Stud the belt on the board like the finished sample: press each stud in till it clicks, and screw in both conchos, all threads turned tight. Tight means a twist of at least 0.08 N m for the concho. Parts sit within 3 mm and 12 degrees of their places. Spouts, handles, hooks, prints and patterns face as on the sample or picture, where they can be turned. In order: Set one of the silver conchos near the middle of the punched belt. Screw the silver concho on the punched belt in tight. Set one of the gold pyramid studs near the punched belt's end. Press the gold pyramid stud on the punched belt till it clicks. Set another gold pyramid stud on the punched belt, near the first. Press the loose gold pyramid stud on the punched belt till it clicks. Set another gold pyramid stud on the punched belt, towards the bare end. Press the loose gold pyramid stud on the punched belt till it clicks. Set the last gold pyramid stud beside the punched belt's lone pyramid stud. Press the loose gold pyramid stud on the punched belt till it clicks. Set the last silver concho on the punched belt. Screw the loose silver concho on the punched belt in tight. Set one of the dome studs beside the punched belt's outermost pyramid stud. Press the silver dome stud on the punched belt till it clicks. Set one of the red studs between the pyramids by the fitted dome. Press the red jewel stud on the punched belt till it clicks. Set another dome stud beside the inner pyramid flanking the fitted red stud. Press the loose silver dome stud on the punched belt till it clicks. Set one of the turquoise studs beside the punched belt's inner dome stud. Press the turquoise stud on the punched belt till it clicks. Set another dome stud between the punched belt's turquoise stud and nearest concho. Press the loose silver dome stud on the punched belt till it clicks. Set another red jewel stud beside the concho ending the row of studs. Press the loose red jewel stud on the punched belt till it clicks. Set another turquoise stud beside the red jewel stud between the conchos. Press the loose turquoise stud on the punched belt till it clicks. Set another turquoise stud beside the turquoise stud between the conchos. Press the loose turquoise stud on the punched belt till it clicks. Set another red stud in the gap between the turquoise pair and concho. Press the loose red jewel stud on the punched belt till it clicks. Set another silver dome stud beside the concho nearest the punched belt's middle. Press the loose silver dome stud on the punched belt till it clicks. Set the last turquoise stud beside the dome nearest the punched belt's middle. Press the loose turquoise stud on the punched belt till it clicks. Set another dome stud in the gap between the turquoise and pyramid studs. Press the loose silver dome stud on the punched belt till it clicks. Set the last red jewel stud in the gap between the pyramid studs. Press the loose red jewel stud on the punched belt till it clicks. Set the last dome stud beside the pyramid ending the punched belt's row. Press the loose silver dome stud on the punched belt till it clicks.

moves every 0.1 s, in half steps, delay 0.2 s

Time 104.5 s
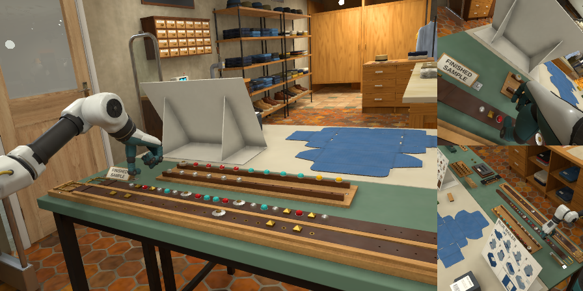C515 R444568464500600500557500582019t517523606i517571608m507543574r490540566l479539559e382542385

R571500570501496497500
R568502569501496497500
R561506562501496497500
R551506551501496497500
R527506529
